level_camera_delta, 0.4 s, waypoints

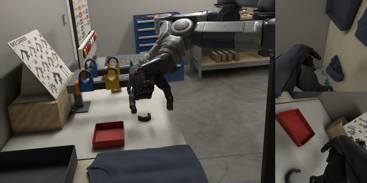R -29 407 1145, -13 97 21, -95 -6 -30, 44, tips 15 6 125, 15 87 125, 6 43 75, -10 40 66, -21 39 59. L 11 276 648, 4 64 -76, 100 1 6, 49, tips 15 -3 124, 15 -90 126, 6 -44 74, -10 -40 66, -21 -39 60. Base. Camera 560, -3 34 94, 100 8 0

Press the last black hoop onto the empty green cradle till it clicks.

R534592496550485513501t500500500i500500500m500500500r500500500l500500500 L500500500t500501500i500500500m500500500r500500500l500500500 B500500500
